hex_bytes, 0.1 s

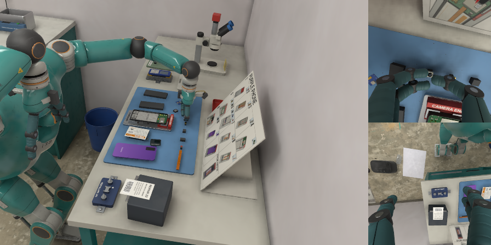R -301 507 579, 0 100 0, 15 0 99, 126, tips 0 -75 146, 12 74 147, -12 74 147. L 73 765 1046, -1 100 3, 5 3 -100, 3, tips 0 12 130, 12 -10 131, -12 -6 129. Base. Camera 782, 5 60 79, 100 -9 0

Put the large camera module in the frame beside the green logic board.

8008008008008008000008008008008008008008008008007FF7FE7CA800800800FFF800800800800800800800800800800800800
